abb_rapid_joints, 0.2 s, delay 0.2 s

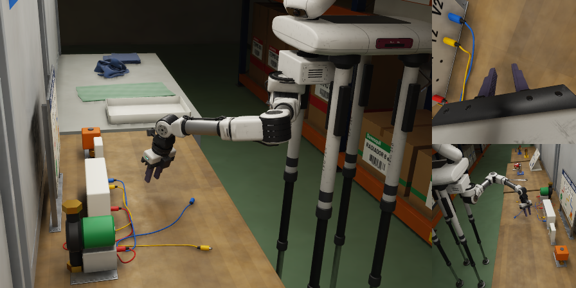R joints -69 96 98 114 -97 -60 14, 726 32 82, 20 -30 -93, -84 -55 0, 32. Torso joints 658. Base. Camera 947 1643 848, -25 -90 -37, -97 25 4
MoveAbsJ [-68.7,96.0,98.2,113.7,-97.1,-59.5,14.0], vmax, fine, tool0;
g_MoveTo 31.6;
Set_torso [658.0];
Set_base [0.0,0.0,0.0];

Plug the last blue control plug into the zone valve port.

MoveAbsJ [-73.9,93.5,96.9,114.8,-103.0,-65.0,37.6], vmax, fine, tool0;
